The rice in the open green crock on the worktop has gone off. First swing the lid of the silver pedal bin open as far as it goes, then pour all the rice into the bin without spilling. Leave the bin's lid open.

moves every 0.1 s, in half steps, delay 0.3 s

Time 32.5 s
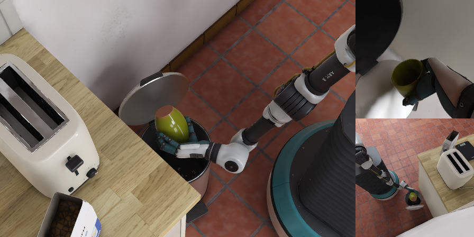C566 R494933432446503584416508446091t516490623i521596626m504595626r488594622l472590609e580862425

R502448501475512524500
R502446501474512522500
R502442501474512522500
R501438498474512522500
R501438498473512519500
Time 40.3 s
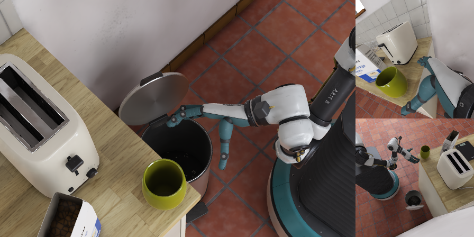C566 R508799367445556439426500567096t515473615i521620615m504620617r488620613l472614595e574849387

hold
hold
hold
hold
hold
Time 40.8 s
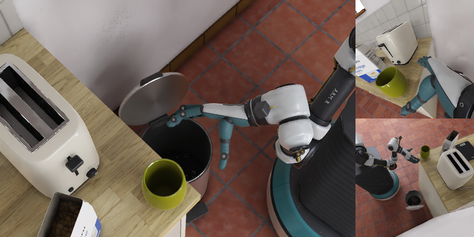C566 R508799367445556439426500567096t515473615i521620615m504620617r488620613l472614595e574849387

done
